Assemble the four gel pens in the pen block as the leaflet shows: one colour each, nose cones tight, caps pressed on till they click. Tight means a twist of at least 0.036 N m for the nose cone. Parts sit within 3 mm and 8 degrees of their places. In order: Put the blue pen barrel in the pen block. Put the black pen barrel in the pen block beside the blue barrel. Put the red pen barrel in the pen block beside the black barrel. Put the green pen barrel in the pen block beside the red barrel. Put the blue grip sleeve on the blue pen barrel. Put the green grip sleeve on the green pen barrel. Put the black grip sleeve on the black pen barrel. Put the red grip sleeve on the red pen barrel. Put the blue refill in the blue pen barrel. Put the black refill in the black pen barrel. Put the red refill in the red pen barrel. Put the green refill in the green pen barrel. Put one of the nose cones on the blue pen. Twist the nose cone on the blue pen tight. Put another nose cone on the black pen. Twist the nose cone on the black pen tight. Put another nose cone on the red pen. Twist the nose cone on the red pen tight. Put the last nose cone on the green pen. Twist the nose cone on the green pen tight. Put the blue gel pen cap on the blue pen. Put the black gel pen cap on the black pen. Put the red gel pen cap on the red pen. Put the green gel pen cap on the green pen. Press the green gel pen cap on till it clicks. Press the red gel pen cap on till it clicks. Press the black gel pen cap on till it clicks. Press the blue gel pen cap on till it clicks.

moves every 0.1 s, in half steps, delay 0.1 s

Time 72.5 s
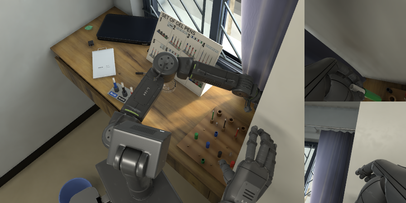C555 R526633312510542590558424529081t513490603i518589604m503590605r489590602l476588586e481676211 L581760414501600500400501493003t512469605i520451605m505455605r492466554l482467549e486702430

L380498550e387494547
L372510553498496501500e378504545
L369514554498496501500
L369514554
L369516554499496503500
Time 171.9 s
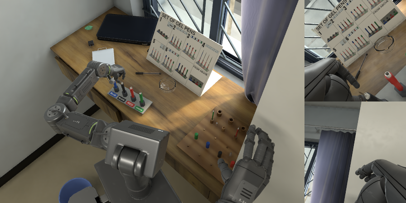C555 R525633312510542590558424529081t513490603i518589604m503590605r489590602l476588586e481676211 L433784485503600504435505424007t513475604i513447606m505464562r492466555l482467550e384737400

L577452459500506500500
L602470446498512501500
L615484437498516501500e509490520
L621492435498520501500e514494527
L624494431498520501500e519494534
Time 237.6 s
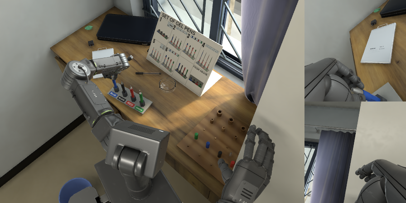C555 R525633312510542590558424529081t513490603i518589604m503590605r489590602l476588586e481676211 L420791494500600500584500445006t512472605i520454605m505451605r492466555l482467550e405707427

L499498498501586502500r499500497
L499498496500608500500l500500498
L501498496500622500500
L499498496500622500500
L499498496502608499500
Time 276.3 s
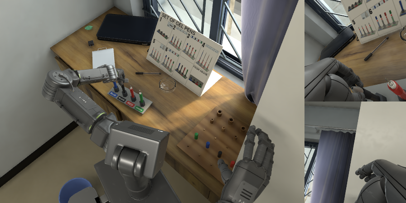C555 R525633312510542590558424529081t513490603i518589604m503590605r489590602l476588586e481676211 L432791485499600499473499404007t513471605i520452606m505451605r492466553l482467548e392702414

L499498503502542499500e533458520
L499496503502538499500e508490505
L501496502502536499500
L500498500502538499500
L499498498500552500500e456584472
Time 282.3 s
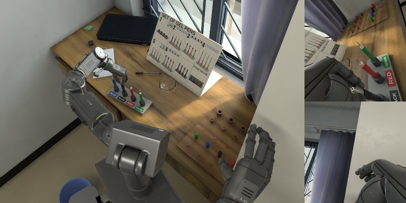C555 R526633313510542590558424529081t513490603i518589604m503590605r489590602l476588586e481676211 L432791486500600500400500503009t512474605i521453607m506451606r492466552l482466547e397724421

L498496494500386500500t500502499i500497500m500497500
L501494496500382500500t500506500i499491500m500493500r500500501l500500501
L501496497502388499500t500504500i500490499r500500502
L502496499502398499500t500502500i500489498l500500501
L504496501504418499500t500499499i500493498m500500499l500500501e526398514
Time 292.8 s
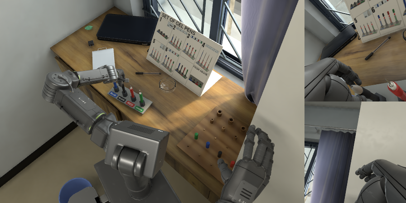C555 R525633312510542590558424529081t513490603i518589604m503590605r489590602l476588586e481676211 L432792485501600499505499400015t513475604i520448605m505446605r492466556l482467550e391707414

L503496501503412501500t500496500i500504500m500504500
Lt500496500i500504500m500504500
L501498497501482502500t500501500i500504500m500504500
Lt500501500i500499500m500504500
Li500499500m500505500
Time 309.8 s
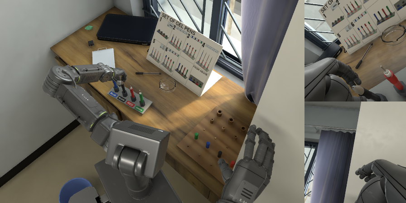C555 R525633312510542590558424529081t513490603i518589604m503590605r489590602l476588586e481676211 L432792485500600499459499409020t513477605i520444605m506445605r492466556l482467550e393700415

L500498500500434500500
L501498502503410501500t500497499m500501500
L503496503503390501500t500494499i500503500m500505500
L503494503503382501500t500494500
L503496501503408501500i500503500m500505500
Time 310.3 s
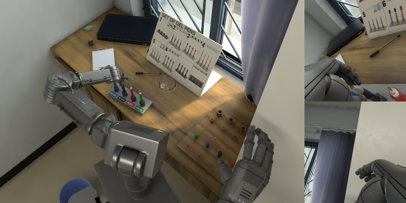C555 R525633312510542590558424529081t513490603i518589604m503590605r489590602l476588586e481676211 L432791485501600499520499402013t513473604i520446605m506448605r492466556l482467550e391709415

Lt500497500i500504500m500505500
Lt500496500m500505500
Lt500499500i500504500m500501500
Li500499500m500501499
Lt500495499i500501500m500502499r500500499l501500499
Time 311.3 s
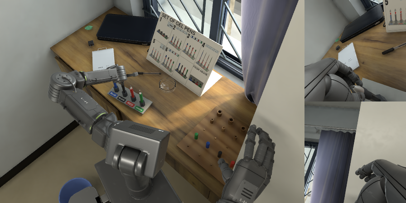C555 R525633312510542590558424529081t513490603i518589604m503590605r489590602l476588586e481676211 L432791485500600500523500403006t513471604i520450605m505454605r492466553l482467548e392709415

L499498498500602500500
L499498498502580499500m501500501l501499499
L500498500502556499500
L500498500500546500500
L502500499500542500500e531460521
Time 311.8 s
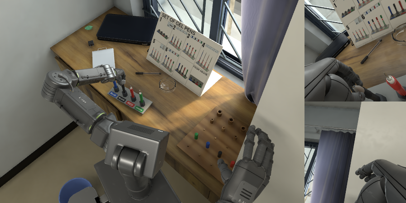C555 R525633312510542590558424529081t513490603i518589604m503590605r489590602l476588586e481676211 L432791485500600500469500405006t513470604i520450605m505454605r491465552l482466547e391703413

L501498502502540499500
L499498503502542499500
L498498501500556500500e459576475
L501498497500574500500
L505500496499590498500
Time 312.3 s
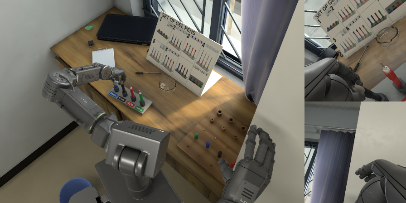C555 R525633312510542590558424529081t513490603i518589604m503590605r489590602l476588586e481676211 L431791486499600500436499424006t514470604i521449605m506454605r491465552l482466547e389708412

L506500498499608498500
L506500498499624498500
L506500500500634500500
L506498500502630499500t499497499
L504496501502584499500t500499500i500501500
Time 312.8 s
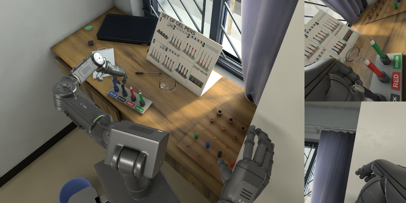C555 R525633312510542590558424529081t513490603i518589604m503590605r489590602l476588586e481676211 L431792486500600500400500498005t513470604i521449605m505456604r491465552l482466547e396724420

L502496499500524500500t500501500i500499500m500499500
L501498496500458500500t500501500i500499500m500498500
L498498494499414503500t500502500i500498500m500497500
L498498494501388502500t500503500i500497500m500496500
L499496496502380499500t500505500i500495500m500492500r500500501l500500501
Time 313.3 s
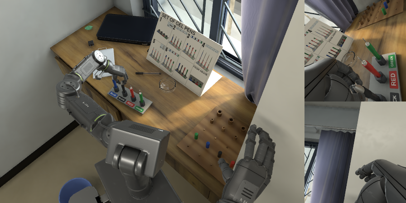C555 R525633312510542590558424529081t513490603i518589604m503590605r489590602l476588586e481676211 L431792486499600499401499485009t513472605i521447606m505453605r491465552l482466547e395724419

L501496497504388499500i500497500m500491501r500500502
L502494499504398499500i499499500m500493501l500500501
L504496501504410499500m500497501r500500502l500500501
L506496500501428497500l500500501e543396529
L509500497501446497500m500501500l500500501e548416532
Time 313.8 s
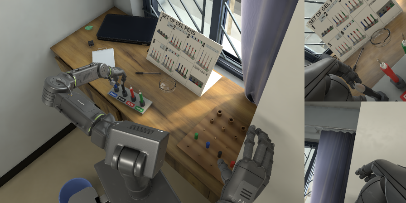C555 R525633312510542590558424529081t513490603i518589604m503590605r489590602l476588586e481676211 L431791486498600500443499418020t513477605i520444605m505443606r491465554l482466548e391704413

L509500495499456496500
L507500495499458498500r500501501
L503498497501456497500
L500498500502444499500
L500498500502420499500l500501501
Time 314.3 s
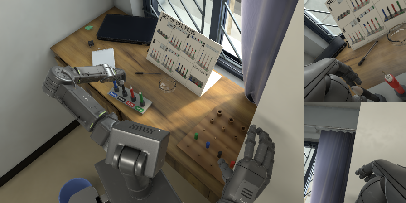C555 R525633312510542590558424529081t513490603i518589604m503590605r489590602l476588586e481676211 L432792485500600499468499405020t513477605i520444605m505444605r491466555l482466549e393700415

L503498501503396501500t500495500i500505500m500505500l501501501
L503496501503382501500
L504496501503394501500t500495500i500506500m500506500
L504496499501432502500t500495500i500506500m500506500
L502498499501468502500t500495500i500506500m500506500
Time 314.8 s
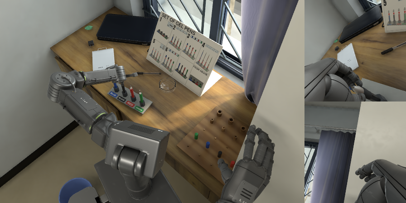C555 R525633312510542590558424529081t513490603i518589604m503590605r489590602l476588586e481676211 L432791485501600500538500407009t513472605i520449606m505450606r491466555l482467550e393709416

Lt500500499i500501500m500506500
Lt500495498i499503498m500502498
Lr500500498l500500498
hold
Li500502500r500500498
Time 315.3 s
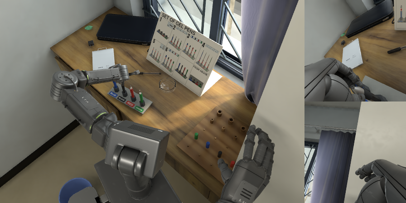C555 R525633312510542590558424529081t513490603i518589604m503590605r489590602l476588586e481676211 L432791485500600500545500411007t512472605i520452605m506452605r491466554l482467548e394711418

hold
Lt502492498i500504499m499503499r500499498l500499499
L501498497t502489497i499505498m499504498r500500498l500500498
L501498497500504500500i499506498m499505498r500500498l501500498
L501498497500518500500r500500498l501499498
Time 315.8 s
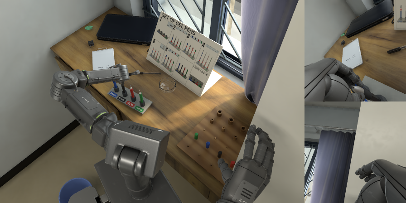C555 R525633312510542590558424529081t513490603i518589604m503590605r489590602l476588586e481676211 L432791485500600500545500410006t513470604i520452606m505452605r492466552l482467546e394711418

L501498497500538500500r500500498l501499498
L501498497500562500500r500500498
L499498498500580500500i498506498r500499498l500500498
L499498498500590500500
L499498498500588500500t500489496i498507497r500499498
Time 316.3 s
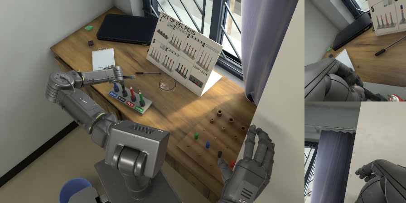C555 R525633312510542590558424529081t513490603i518589604m503590605r489590602l476588586e481676211 L432792485499600500503500400004t514470604i520451606m504455604r492466549l482466544e391706414

L502498499500572500500t500487496i498508497l500499499
L502496499502556499500t499488496i498509497r500499499
L502496499501544497500t498489497m501501500e524464514
L503498497499540498500t498491497m501500500e527464516
L500496500500540500500
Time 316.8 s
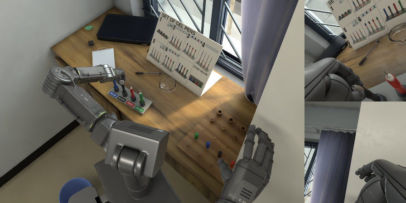C555 R525633312510542590558424529081t513490603i518589604m503590605r489590602l476588586e481676211 L431792485500600499461500408004t515469605i520450606m505455604r492465547l482465543e394699415

L501496502503544501500t497493497i499509497r500499499
L501498502503548501500m500499500e459568475
L503498497500554500500t497491497
L503500497497566499500t498489496
L503498497497580499500m500501500
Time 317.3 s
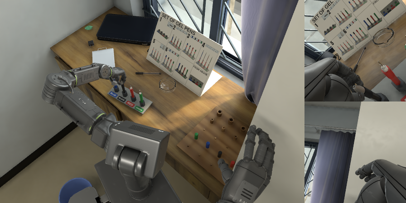C555 R525633312510542590558424529081t513490603i518589604m503590605r489590602l476588586e481676211 L431791486499600500432499427004t512469604i521451606m505454604r492464547l482465542e389710412

L503498497499590498500i497509497
L506498498502596499500t501489496i497510496m500502500
L504498499502596499500i497511496
L504498499500592500500t500491497m500499501
L503496497500568500500t501493498i498510497m501496502
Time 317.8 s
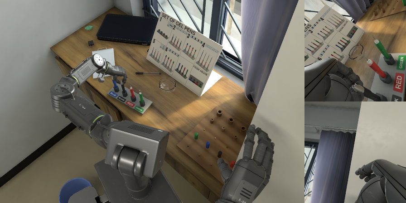C555 R525633312510542590558424529081t513490603i518589604m503590605r489590602l476588586e481676211 L431792486500600500401500484003t512469604i520450606m505457604r492464547l482465542e393724417

hold
Lt500493498i498511496
Lt499491497m500498501
Lt499490497
Lt499488496m500499500
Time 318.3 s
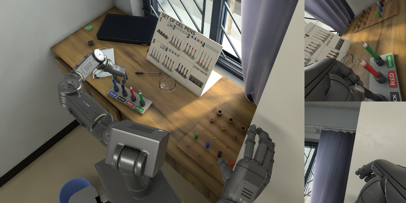C555 R525633312510542590558424529081t513490603i518589604m503590605r489590602l476588586e481676211 L432791486500600500400500500004t513470604i520451606m505455605r492464547l482465542e396724420

Lt500493498i499506498m501500500
Lt500499500i500501500m501500500
L501498497t500501500i500499500m500499500
Lt500502500i499499500m500498500
Lt500502499i499498499m500497500
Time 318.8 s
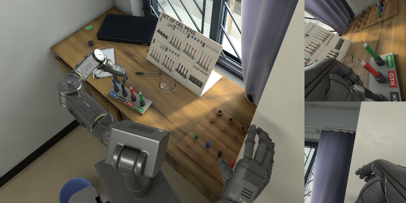C555 R525633312510542590558424529081t513490603i518589604m503590605r489590602l476588586e481676211 L432791486500600500400500500007t513471605i521449606m505454605r492464547l482465542e396724420

Lt500503499i500497499m500497500
Lt500507500i500493499m500490500r500501501l500501501
Lt499506501i500495500m500490501r500502505l500502504
Lt499503500m500493500r500501504l500501503
Li500501500m500498500r499500504l500501505
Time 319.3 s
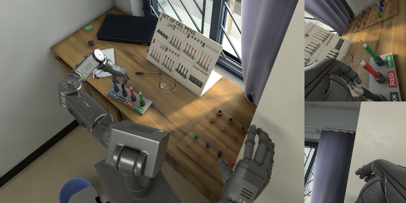C555 R525633312510542590558424529081t513490603i518589604m503590605r489590602l476588586e481676211 L431791486500600500400500500022t513478605i520443605m505444605r492465550l482466545e396724420

Li500501500r500501504
Lr500501504l501501503
hold
Ll500500501
Lr500500501
hold
L502496499
L501482497
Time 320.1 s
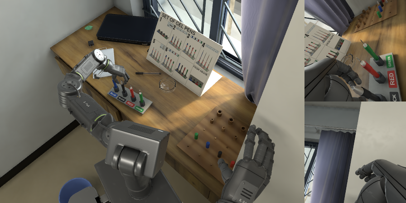C555 R525633312510542590558424529081t513490603i518589604m503590605r489590602l476588586e481676211 L431791486500600500400500500021t513477604i520444605m505443605r492466555l482467550e396724420

L501462497
L504442494
L511432490
L531440469500502500500
L557458447500504500500
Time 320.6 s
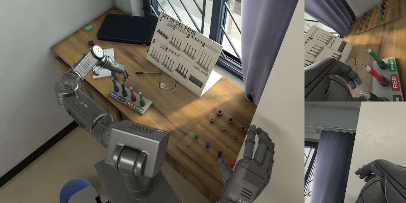C555 R525633312510542590558424529081t513490603i518589604m503590605r489590602l476588586e481676211 L432782485500600500400500500021t513477604i520444605m505443605r492466555l482467550e393722417

L581480426500508500500
L597496411500510500500
L604508405500512500500
L607514401499514498500
L607516401497516499500e503498503
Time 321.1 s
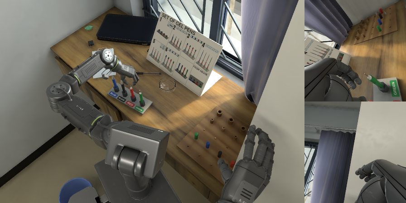C555 R525633312510542590558424529081t513490603i518589604m503590605r489590602l476588586e481676211 L447779471499600501400499505021t513477604i520444605m505443605r492466555l482467550e389720413

L609516401497516499500e508500510
L609516401497516499500
L609516401499514498500
L607516401499514498500
L606518400499514498500
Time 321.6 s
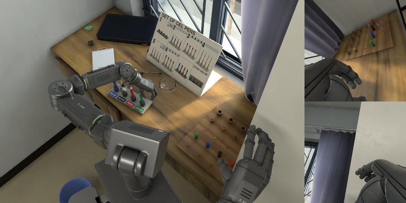C555 R525633312510542590558424529081t513490603i518589604m503590605r489590602l476588586e481676211 L472783449499600501401499517021t513477604i520444605m505443605r492466555l482467550e392718416

L606518400499516498500
L609516401499516498500
L607516401499516498500
L607516401499516498500
L607516401499514498500
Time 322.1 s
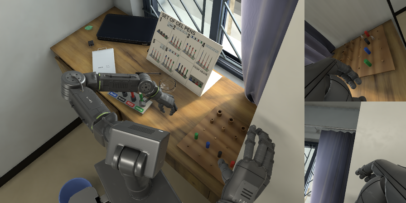C555 R525633312510542590558424529081t513490603i518589604m503590605r489590602l476588586e481676211 L492786431499600501404499526021t513477604i520444605m505443605r492466555l482467550e402718425

L607516401499514498500
L605516402500514500500
L604516400500514500500e632522548
L605514402499514498500e642518538
L605514402499514498500e648518527
